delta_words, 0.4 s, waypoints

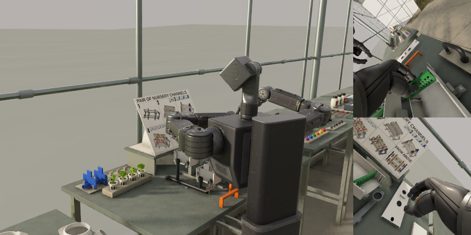R 365 491 1962, -11 99 9, -76 -14 63, 20, tips 12 23 105, 20 56 105, 5 56 105, -8 34 55, -18 33 49. L 339 602 1790, -1 99 10, -65 7 -76, 0, tips 12 -31 104, 20 -43 106, 5 -44 104, -8 -36 47, -18 -35 43. Base. Camera 1545, 0 24 97, 100 -2 0

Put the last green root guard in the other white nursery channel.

R right 0 close 1t500500500i500500500m500500500r500500499l500500500 L down 6 tipnear 1 tipright 2t502487495i498508497m500506497r500501501l500500500 B500500500
